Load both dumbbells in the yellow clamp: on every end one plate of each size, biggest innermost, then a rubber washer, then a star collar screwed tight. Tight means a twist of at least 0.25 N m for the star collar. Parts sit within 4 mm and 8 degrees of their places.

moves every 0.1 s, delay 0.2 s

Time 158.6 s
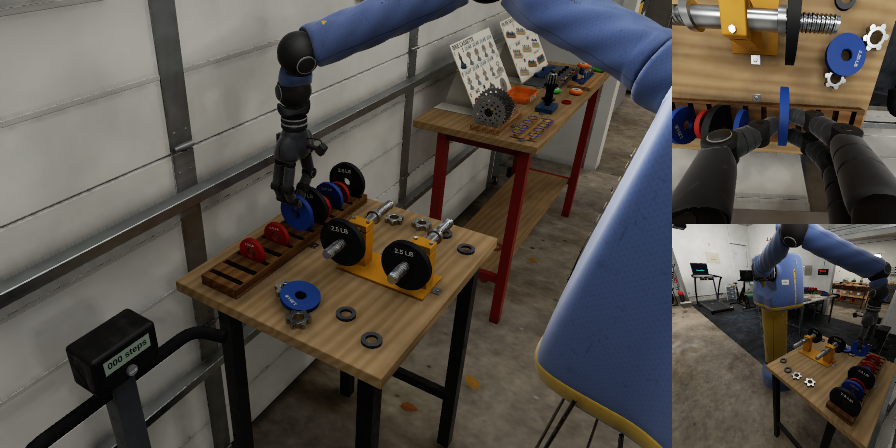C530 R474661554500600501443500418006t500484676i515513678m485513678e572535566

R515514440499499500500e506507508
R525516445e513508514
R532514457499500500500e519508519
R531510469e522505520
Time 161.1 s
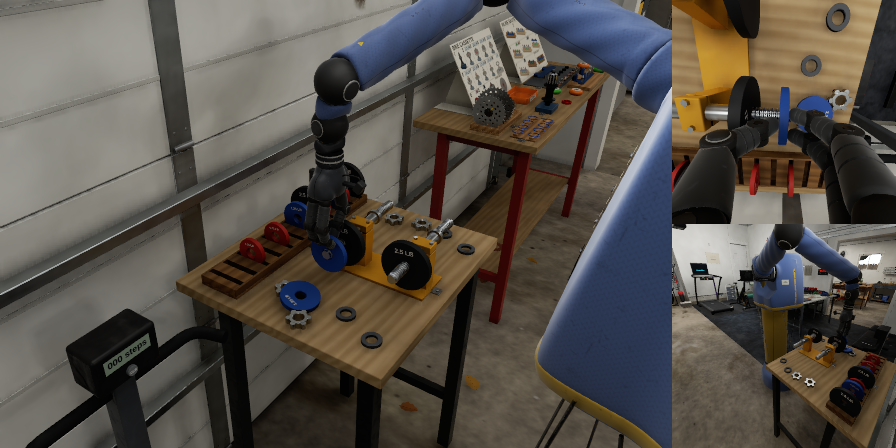C530 R495670528500600500444500417011t500482677i515515678m485516678e578538572

Rt500499500i500503500m500503500
hold
R500495499
R500485498t500500501e519489509
R499479497500496500500t500491500i500509500m500509500
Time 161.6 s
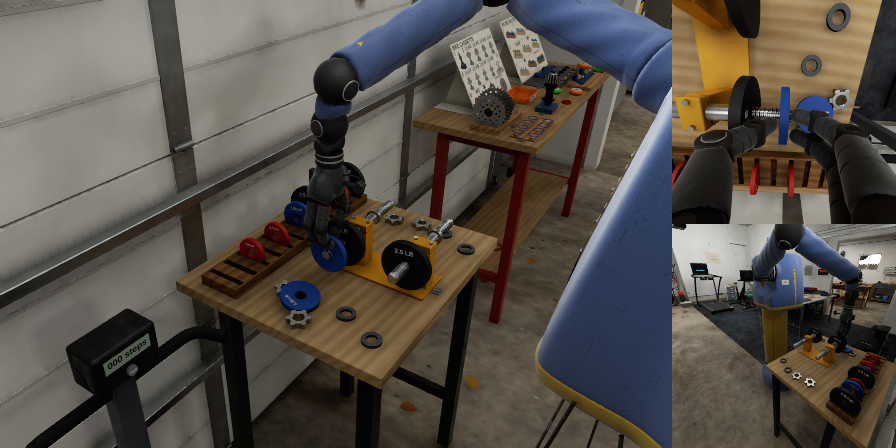C530 R495670529500600500444500417017t500479676i515519678m485519678e578538572

R498479496500489500500t500484500i500516500m500516500
R495483493500478500500
R491487488501466500500e507482497
R489495485501457500500e502484494
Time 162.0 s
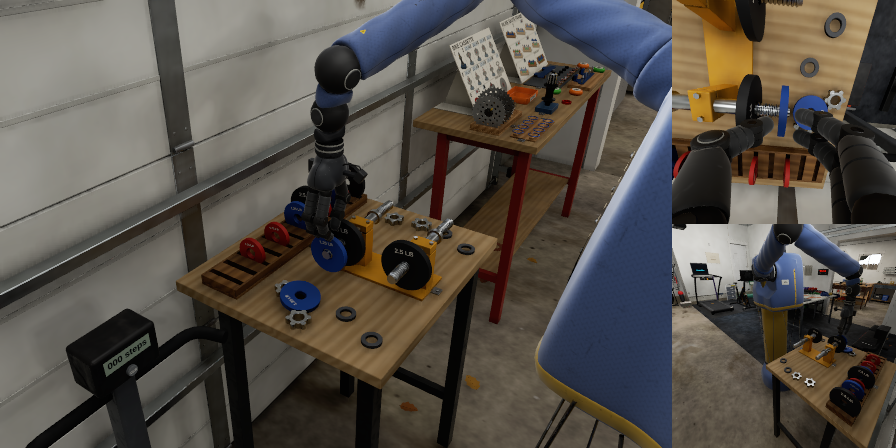C530 R495663528500600500450500414032t500472676i515526678m485527678e579532570

R488506483500452499500e498490494
R491517486500451499500e498498497
R494527491500450500500e499502500
R498533497500454501500e503505505
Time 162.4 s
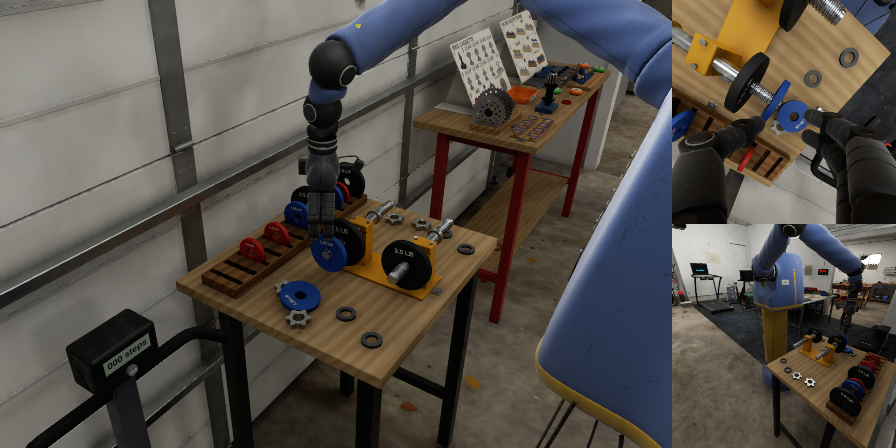C530 R490661522500600500514500401049t500463676i515535678m485535678e572526562

R502534502500461501500
R504531504500472501500
R505522506500487500500
R506512509
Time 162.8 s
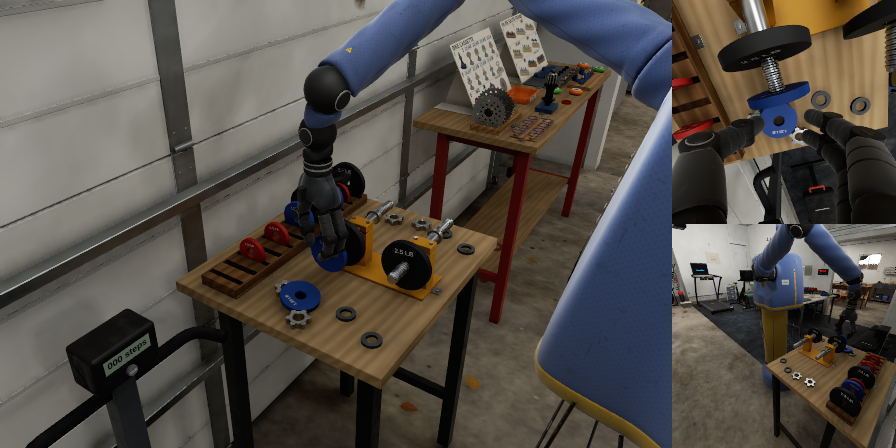C530 R490675522500600500569500427050t500463676i515535678m485536678e568529560

R509505513
R512501517
R514500520
R513500518e533508529
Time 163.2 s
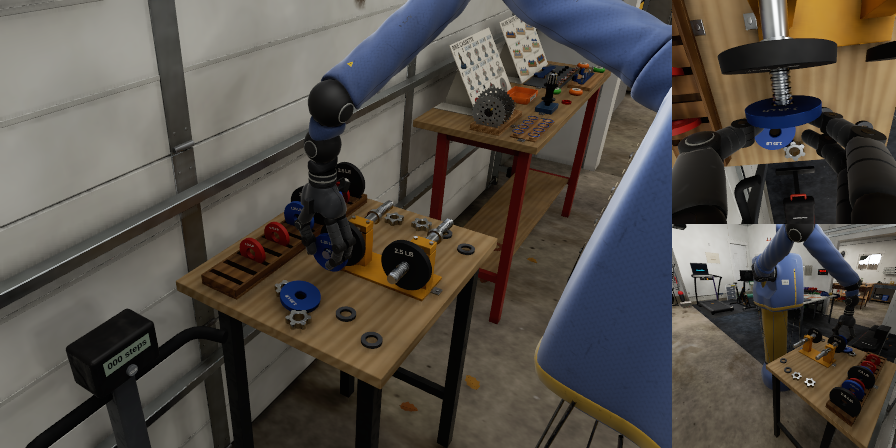C530 R492679525500600500573500432050t500463676i515536678m485536678e569530562

R510500513e530513528
R505501507e525511523
R502501503t500499501i500500501
hold
